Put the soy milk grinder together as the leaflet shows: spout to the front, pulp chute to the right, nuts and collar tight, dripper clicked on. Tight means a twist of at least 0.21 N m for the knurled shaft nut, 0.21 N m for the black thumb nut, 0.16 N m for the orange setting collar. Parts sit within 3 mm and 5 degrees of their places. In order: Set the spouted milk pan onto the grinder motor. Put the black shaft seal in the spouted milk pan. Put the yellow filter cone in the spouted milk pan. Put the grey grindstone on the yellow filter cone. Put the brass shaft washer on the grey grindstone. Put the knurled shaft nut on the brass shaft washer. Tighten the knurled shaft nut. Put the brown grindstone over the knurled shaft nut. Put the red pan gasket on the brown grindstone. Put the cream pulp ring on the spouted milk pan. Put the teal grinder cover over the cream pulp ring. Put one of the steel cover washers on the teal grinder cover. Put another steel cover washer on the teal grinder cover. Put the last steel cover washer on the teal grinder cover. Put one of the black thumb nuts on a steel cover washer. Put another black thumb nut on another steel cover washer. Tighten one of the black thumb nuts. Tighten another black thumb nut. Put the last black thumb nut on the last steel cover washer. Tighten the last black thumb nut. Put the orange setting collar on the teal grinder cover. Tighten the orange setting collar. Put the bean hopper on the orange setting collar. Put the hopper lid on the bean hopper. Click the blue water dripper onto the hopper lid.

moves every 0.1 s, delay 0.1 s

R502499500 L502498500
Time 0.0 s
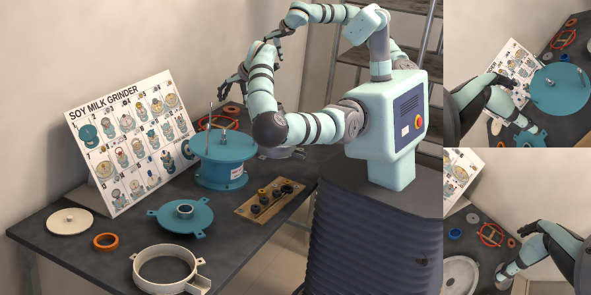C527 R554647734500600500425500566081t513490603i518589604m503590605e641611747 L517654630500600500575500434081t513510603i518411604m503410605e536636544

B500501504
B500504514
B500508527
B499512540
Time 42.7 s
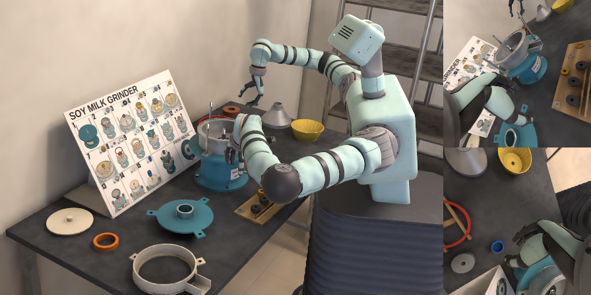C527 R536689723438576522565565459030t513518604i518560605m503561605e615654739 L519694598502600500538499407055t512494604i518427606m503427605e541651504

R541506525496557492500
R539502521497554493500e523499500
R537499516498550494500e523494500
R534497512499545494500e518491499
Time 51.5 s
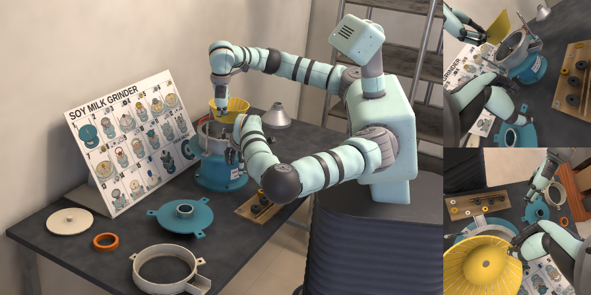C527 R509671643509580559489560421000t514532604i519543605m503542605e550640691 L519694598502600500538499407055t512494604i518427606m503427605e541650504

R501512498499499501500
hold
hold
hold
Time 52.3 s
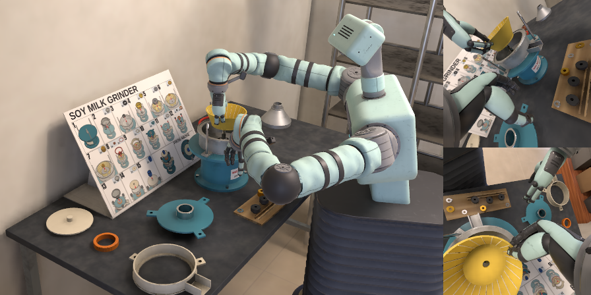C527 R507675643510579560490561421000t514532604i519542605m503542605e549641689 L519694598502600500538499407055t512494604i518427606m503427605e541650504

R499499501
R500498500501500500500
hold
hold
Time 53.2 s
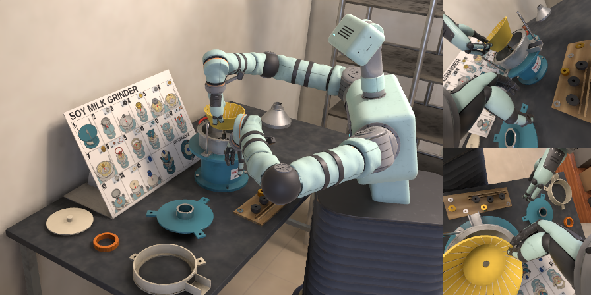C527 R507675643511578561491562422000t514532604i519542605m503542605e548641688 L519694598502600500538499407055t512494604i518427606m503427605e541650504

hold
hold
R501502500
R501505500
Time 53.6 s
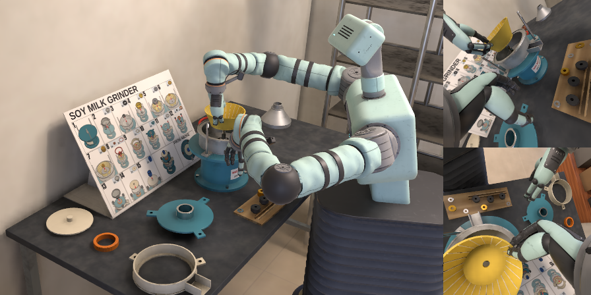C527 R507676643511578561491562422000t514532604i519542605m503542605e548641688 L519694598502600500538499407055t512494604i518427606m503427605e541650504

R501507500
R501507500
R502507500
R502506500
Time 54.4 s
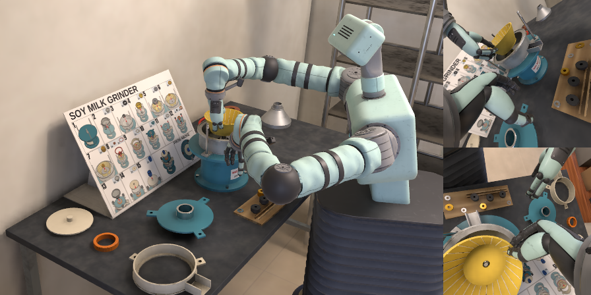C527 R507680643511578561491562422000t514532604i519542605m503542605e548644688 L519694598502600500538499407055t512494604i518427606m503427605e541650504

hold
hold
R501503498502500499500
R501507497505500499500
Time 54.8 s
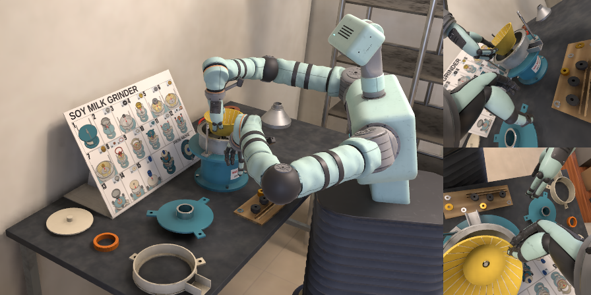C527 R507681643511578562491563423000t514532604i519542605m503542605e548645688 L519694598502600500538499407055t512494604i518427606m503427605e541650504

R501507497505500499500
R501506498503500499500
R501504499
R501502500
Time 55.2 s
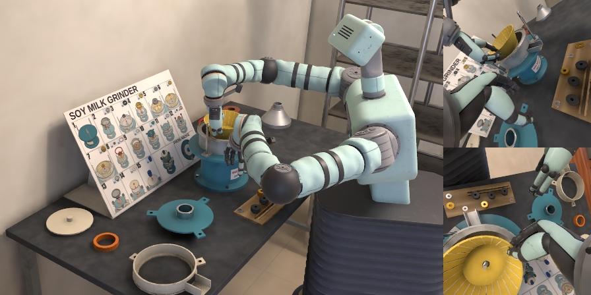C527 R506685642512574566492567426000t514532604i519542605m503542605e547645685 L519694598502600500538499407055t512494604i518427606m503427605e541650504

R502501501
R502500502499500501500
R502500503497500501500
R502501503496500501500
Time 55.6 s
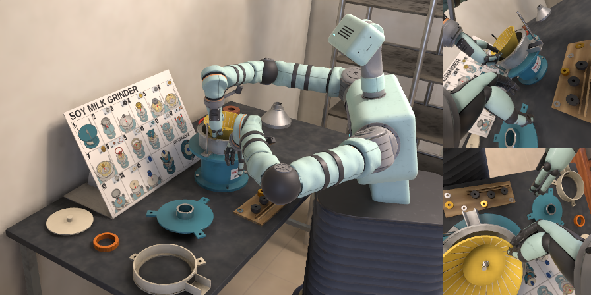C527 R507686642512576564491565425000t514532604i519542605m503542605e548647687 L519694598502600500538499407055t512494604i518427606m503427605e541650504

R502501503497500501500
R501501502498500501500
hold
R502499500499500500500
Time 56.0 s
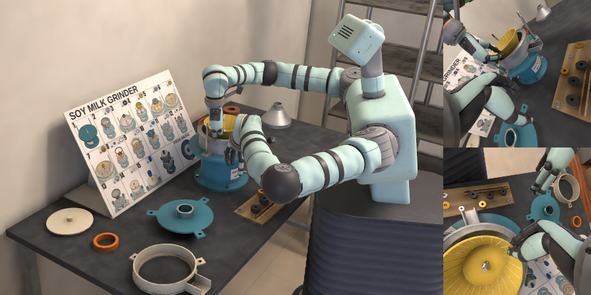C527 R507687643511578561491562422000t514532604i519542605m503542605e548649689 L519694598502600500538499407055t512494604i518427606m503427605e541650504

hold
hold
Rt499515493i498492496m501495497
Rt500505498i499497499m500498499
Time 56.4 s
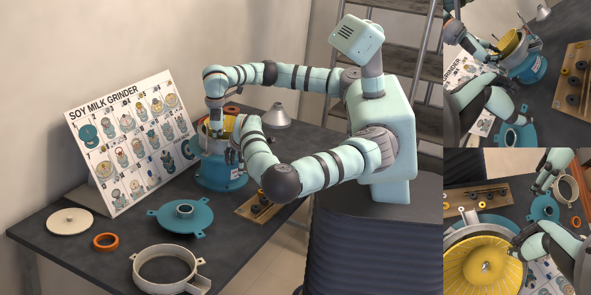C527 R507687643511579561491562422000t514532604i519542605m503542605e548649689 L519694598502600500538499407055t512494604i518427606m503427605e541650504

Rt500499500i500501500m500501500
Rt500499500i500502500
Rt500499500i501502500m500502500
Rt500499500i501503500m500503500
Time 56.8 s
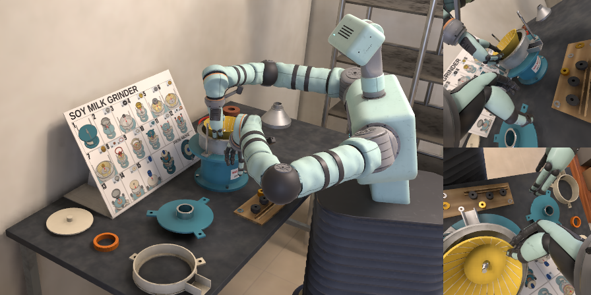C527 R507687643511579561491562422002t514529604i519544605m503543605e548649689 L519694598502600500538499407055t512494604i518427606m503427605e541650504

Rt500495500i501507500m500507500
R501498499t499493500i499509500m500510500
R500497495t499495500
R500494491t499500500i498503500m500504500
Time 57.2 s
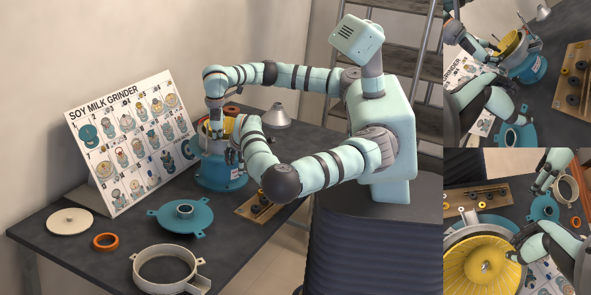C527 R507687642511579561491562422016t513524604i519553605m503552605e548648688 L519694598502600500538499407055t512494604i518427606m503427605e541650504

R501486494500501500500t500496500i499506500m500507500
R504479501499503500500t500490500i499511500m500511500
R511474513497507501500t500485500i500516500m500516500
R519473525495511502500t500482500i500517500m500517500
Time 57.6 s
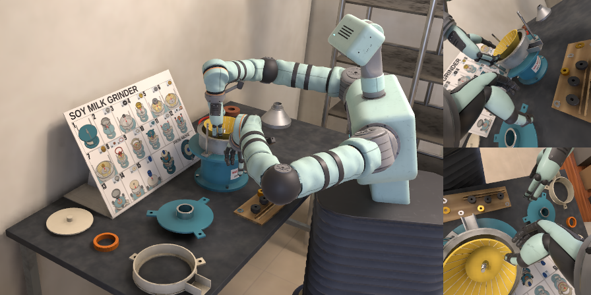C527 R508679642514580559486560421035t513516604i518563605m503564605e549644690 L519694598503600500538499407055t512494604i518427606m503427605e541650504

R525474536493514502500t500481500i500518500m500518500
R527476544492516502500t500481499i500518500m500518500
R526481550492517503500t500485499m500515500
R522487553493518503500i500508499e537511544
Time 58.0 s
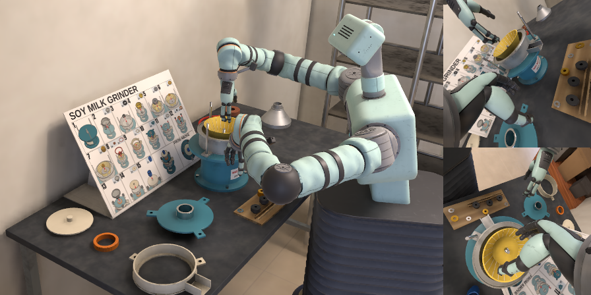C527 R519669660521587545465550420080t513494604i518586605m503586605e561645710 L519694598502600500538499407055t512494604i518427606m503427605e541650504

R517495556493519503500t500496499
R512502557493520504500
R506510556493520506500
R500517554494520506500
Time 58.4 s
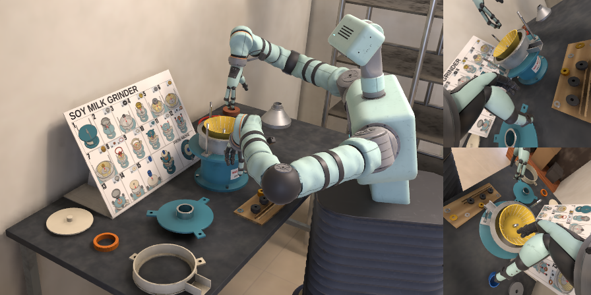C527 R523671684525593527440537429081t513490603i518588604m503589605e579652727 L519694598502600500538499407055t512494604i518427606m503427605e541650504

R494523551495519506500
R489527548496518506500
R484531543497517507500
R481534539498516507500
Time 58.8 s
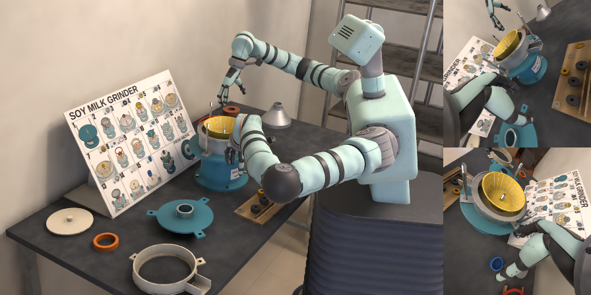C527 R518683705522597512419525446081t513490603i518588604m503589605e591661732 L519694598502600500538499407055t512494604i518427606m503427605e541650504

R478537536498515507500
R476539532498515507500
R475539529499514506500
R473540526500513506500
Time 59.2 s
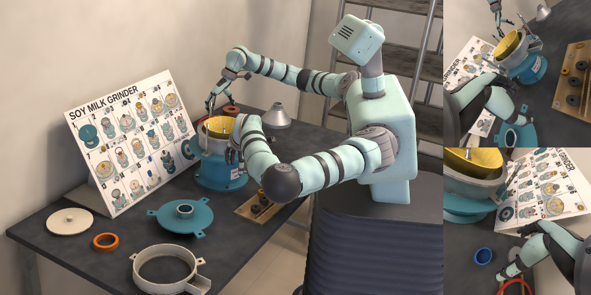C527 R506700719516599504408516465081t513490603i518588604m503589605e591672730 L519694598502600500538499407055t512494604i518427606m503427605e541650504

R471540523500512507500e483528482
R470541521500512507500
R469541519501512507500
R470539516501512506500
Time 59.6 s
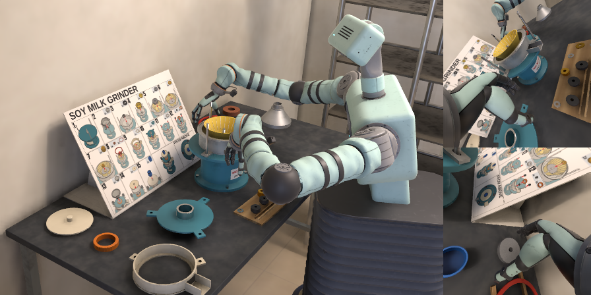C527 R493718730507600500402507483081t513490603i518588604m503589605e583682722 L519694598502600500538499407055t512494604i518427606m503427605e541650504

R476532511501511506500
R483522506502509505500
R491510501502505503500
R497502498
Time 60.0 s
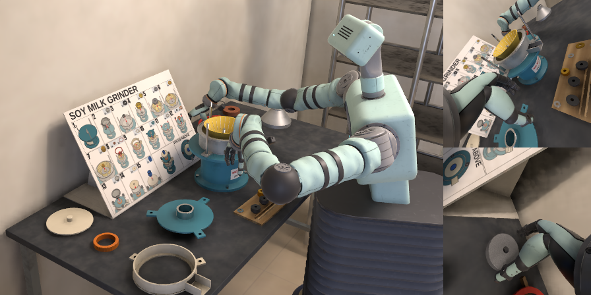C527 R484729733501600499400501496081t513490603i518588604m503589605e577685715 L519694598502600500538499407055t512494604i518427606m503427605e541650504

hold
hold
hold
hold
R500497497
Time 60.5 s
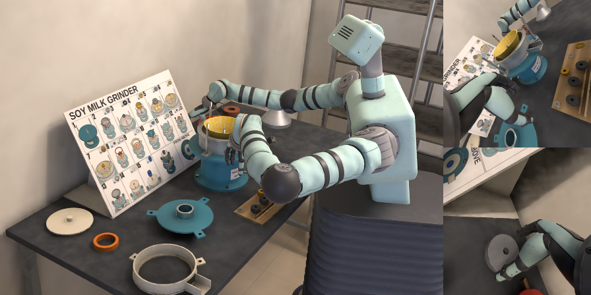C527 R484729733501600500400501496081t513490603i518588604m503589605e577685715 L519694598502600500538499407055t512494604i518427606m503427605e541650504

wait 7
R501498499
hold
hold
hold
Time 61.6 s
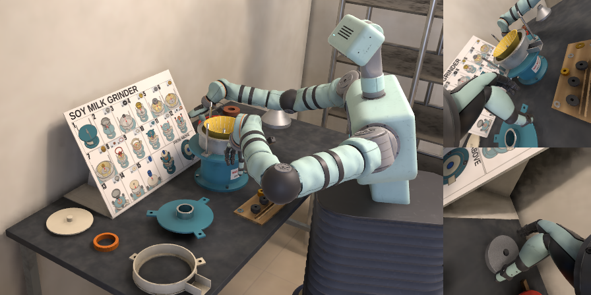C527 R484729733501600500400501496081t513490603i518588604m503589605e577685715 L519694598502600500538499407055t512494604i518427606m503427605e541650504

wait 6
R501499499
R501507500500500501500
R500515500
R500516500
R501512499
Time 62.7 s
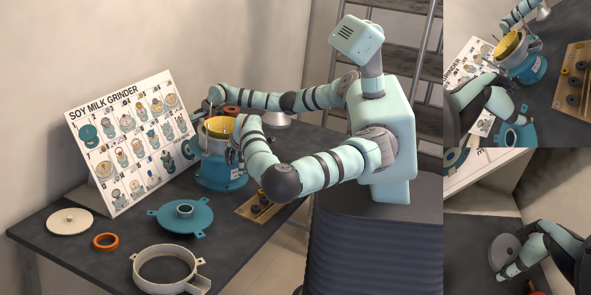C527 R483735733500600500400500496081t513490603i518588604m503589605e576687713 L519694598502600500538499407055t512494604i518427606m503427605e541650504

R502506499
hold
hold
R501498499t500508501i499497501m500497500
Rt500510501i499495501m500495500
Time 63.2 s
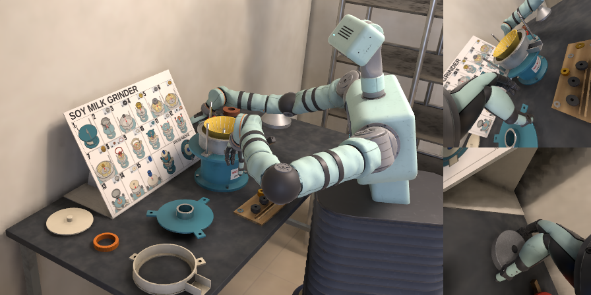C527 R483737733500600500400500496081t513491604i518588605m503589605e576687712 L519694598502600500538499407055t512494604i518427606m503427605e541650504

Ri500495501
Rt500501501m500495500
Ri500501500m500495500
Rt500508501i500497501m500499500
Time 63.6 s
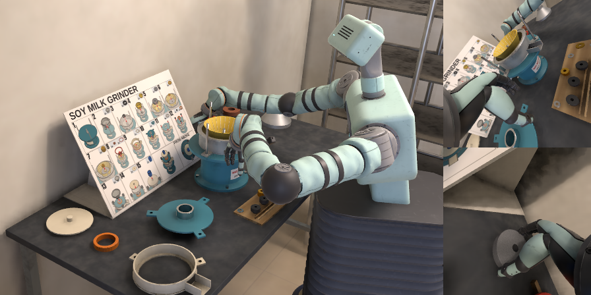C527 R483737733500600500400500496077t513495604i518585605m503584605e576687712 L519694598502600500538499407055t512494604i518427606m503427605e541650504

Rt500520501i499490502m500497501
Rt501530499i499482502m501493500
Rt501532498i499480502m501490500
Rt501530498i499480502m501489500
hold
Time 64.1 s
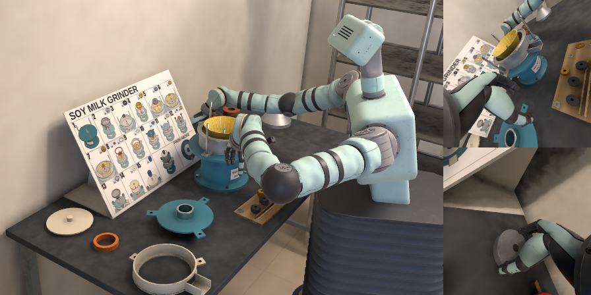C527 R483737733500600500400500496072t513500605i518584606m503584605e576687712 L519694598502600500538499407055t512494604i518427606m503427605e541650504

hold
hold
hold
R502497500
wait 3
R502486498
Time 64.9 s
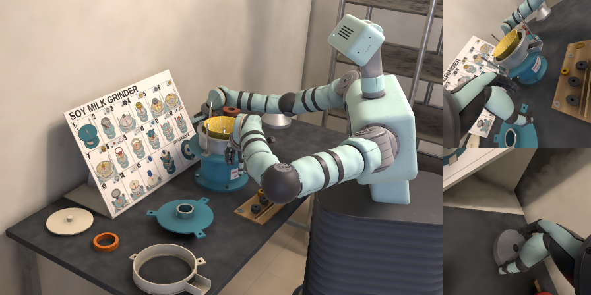C527 R483737733500600500400500496072t513500605i518584606m503584605e576687712 L519694598502600500538499407055t512494604i518427606m503427605e541650504

R503473498500499500500
R508463495500496500500
R514455490500494501500
R520452484499492500500
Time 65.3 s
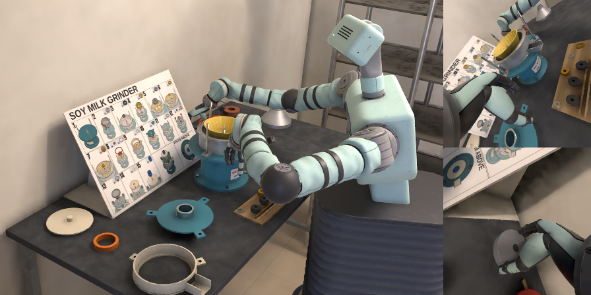C527 R487723731499600501400499491072t513500605i518584606m503584605e581684719 L519694598503600500538499407055t512494604i518427606m503427605e541650504

R524453479499490500500
R525455475499490500500
R525457473499490499500
R524458470499489499500e510489509
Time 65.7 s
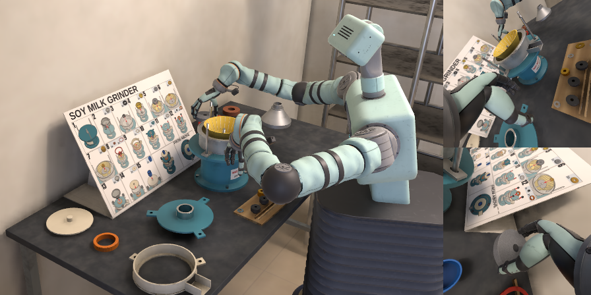C527 R497704721499600501403500477072t513500605i518584606m503584605e590679727 L519694598503600500538499407055t512494604i518427606m503427605e541650504

R524459467499488500500e507489507
R523462463499488500500
R521465460499488499500
R518468456499487499500
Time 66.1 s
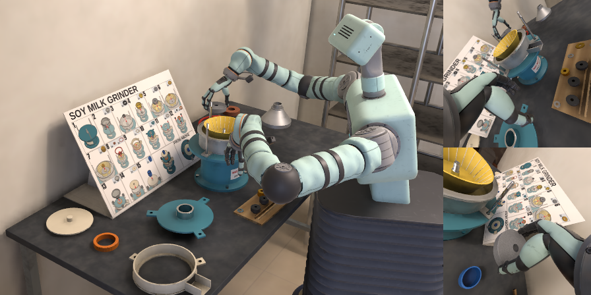C527 R507688706499600500408500460072t513500605i518584606m503584605e593674730 L519694598502600500538499407055t512494604i518427606m503427605e541650504

R516471454499486499500
R513475451499485500500
R509480448499485500500
R505487446499485500500
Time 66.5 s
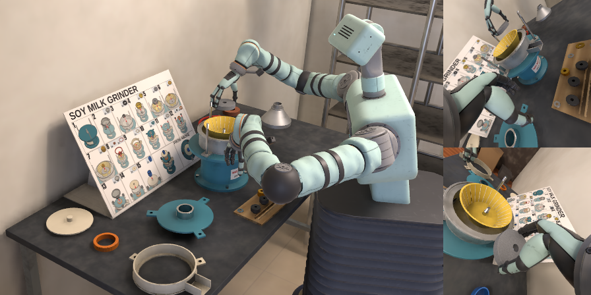C527 R514678686500600500419500442072t513498605i518582606m503583606e588670729 L519694598502600500538499407055t512494604i518427606m503427605e541650504

R499493443500484500500
R495501446500484500500
R493508453499486500500
R495513469499490500500
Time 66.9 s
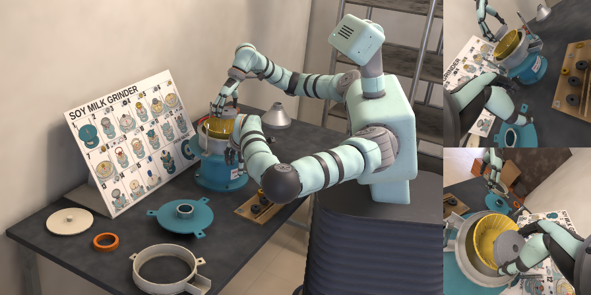C527 R512680663500600501434501425072t513498605i518583606m503583606e576671721 L519694598503600500538499407055t512494604i518427606m503427605e541650504

R497513484499493500500
R499507494
R500501498
hold
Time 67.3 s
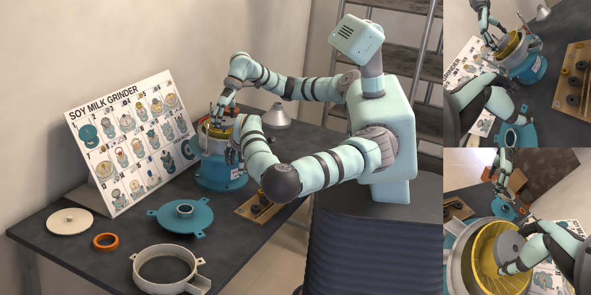C527 R511684659500600500439500421072t513498605i518583606m503583606e574674718 L519694598502600500538499407055t512494604i518427606m503427605e541650504

Rt503531498m500490500
hold
hold
R501499500
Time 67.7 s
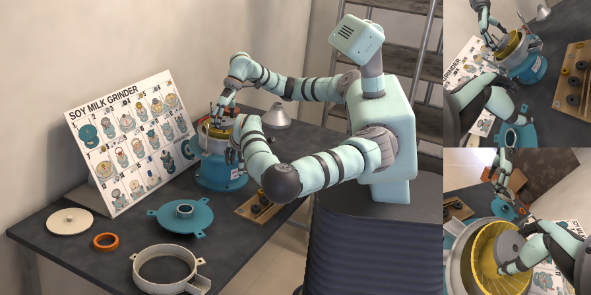C527 R511684659500600500439500421072t514499605i518583606m503583606e574674718 L519694598502600500538499407055t512494604i518427606m503427605e541650504

hold
hold
hold
R503500501501500502500
R505503502502500503500
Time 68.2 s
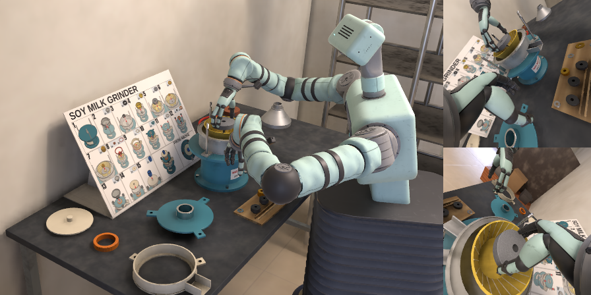C527 R511684659500600500439500421072t514499605i518583606m502583606e575675718 L519694598502600500538499407055t512494604i518427606m503427605e541650504

R504505501
R502505500
R501506500t500530498
R501507500
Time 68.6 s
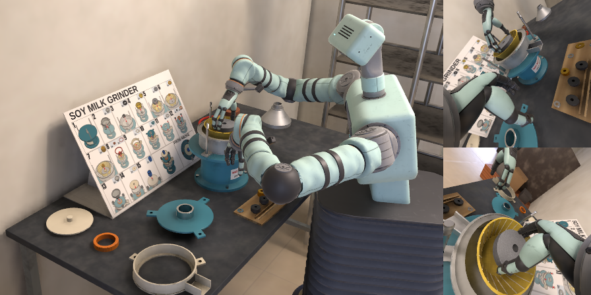C527 R512687660498600501439500421072t514499605i518583606m502583606e576676719 L519694598502600500538499407055t512494604i518427606m503427605e541650504

R501509499
R501510499
R501509500
R501507500
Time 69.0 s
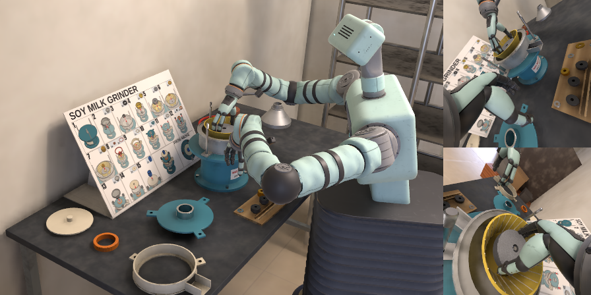C527 R512692660498600501439500421072t514499605i518583606m502583606e578679719 L519694598502600500538499407055t512494604i518427606m503427605e541650504

hold
hold
hold
R501499500t500515500i500491501m500495500 L499499488
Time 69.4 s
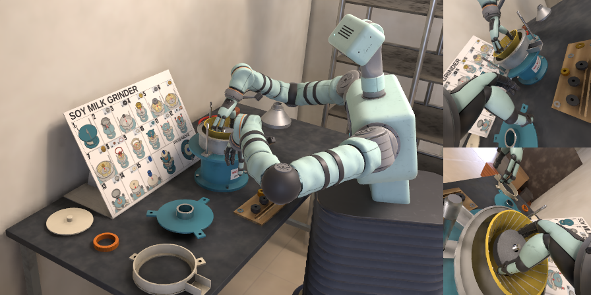C527 R512694660498600501439500421072t514499605i518583606m502583606e578680719 L519694598502600500538499407055t512494604i518427606m503427605e541650504

Rt501500500i500499500m500499500 L497499476
R502498499500499500500t500499500i500501500m500501500 L496498467
Rt500498500i500501500m500502500 L495499463
R501498500t500498500i500501500m500503500 L496499468
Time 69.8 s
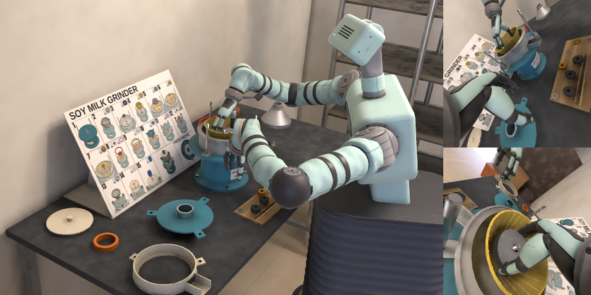C527 R512694659498600501439500420074t513498604i518585605m502584606e578680719 L517694587502600500538499407055t512494604i518427606m503427605e549648494

R501497500t500497500i500502500m500503500 L497498476
R501489500501501501500t501496500m500503500 L499498488
R501480500t501495500i500502500m500503500 L500499496
R501476500500500500500t500496500m500501500
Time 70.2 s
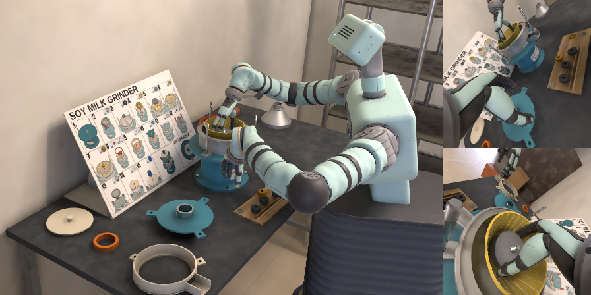C527 R512691660497600502439500421080t514495604i518587605m502587606e577677719 L516694578502600500537499407055t512494604i518427606m503427605e554647490

R501474500i500499500m501499499
R501470500
R501467500t499500500
R501468500i500503499
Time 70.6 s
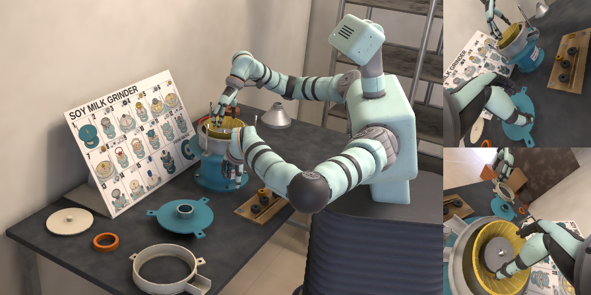C527 R512679660497600502439500421080t514492604i518583606m503587605e573670719 L516694578503600500538499407055t512494604i518427606m503427605e553647490

R501472500
R501483500
hold
R501498500
